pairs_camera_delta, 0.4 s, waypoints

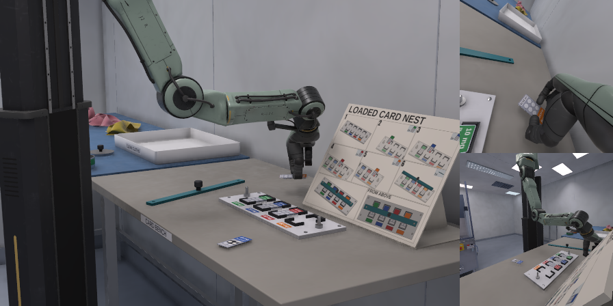R 188 70 1899, 2 98 21, -1 -21 98, 16, tips 22 31 129, 24 79 130, 8 54 78, -14 50 69. Base. Camera 1326, -1 -98 -19

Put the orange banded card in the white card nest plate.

position x=-43 y=+27 z=-134 rotation rx=-0.6 ry=-15.2 rz=-2.2 grip=-3 thumb thumb_x=+0 thumb_y=+1 thumb_z=-1 index index_x=+1 index_y=-4 index_z=-1 middle middle_x=+0 middle_y=+0 middle_z=+0 ring ring_x=+0 ring_y=+0 ring_z=+0 | base forward=+0 left=+0 turn_left=+0.0
